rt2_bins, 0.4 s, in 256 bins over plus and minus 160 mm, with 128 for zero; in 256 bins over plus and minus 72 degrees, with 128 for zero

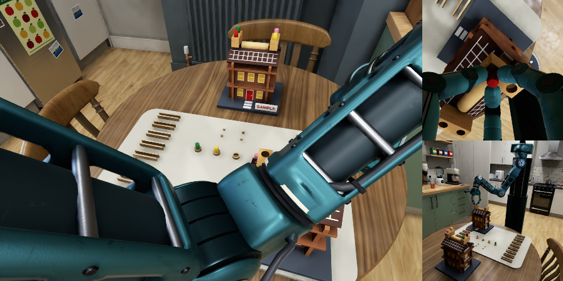R 371 -326 266, 0 0 -100, -100 -6 0, 14, tips 0 -15 152, 13 8 152, -13 8 152. Base. Camera 100 -176 588, 66 15 -74, 17 -98 -5

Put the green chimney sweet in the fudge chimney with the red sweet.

0 128 129 131 128 128 128 220 128 127 128 130 129 128 126 129 128 128 128 128
